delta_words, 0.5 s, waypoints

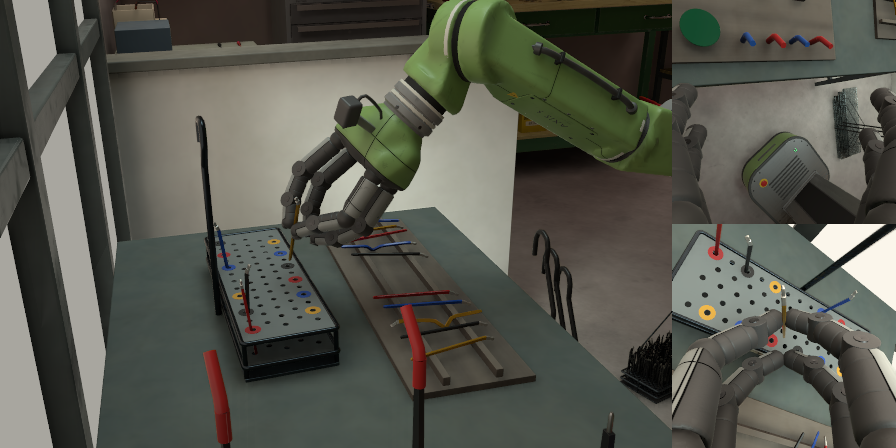R -38 287 720, -68 73 -9, -55 -43 71, 0, tips 18 -7 147, 18 8 147, -18 6 146, -18 -8 146. L 366 254 308, -49 81 33, -7 -41 91, 126, tips 18 74 147, 18 -74 147, -18 -74 147, -18 74 147. Base. Camera 394, -1 37 93, 100 3 0

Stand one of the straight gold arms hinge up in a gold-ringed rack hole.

R left 36 down 7 near 25 tipnear 26 cw 31 tipright 3t500503498i500495498m500498499r500503499 L right 0 B500500500
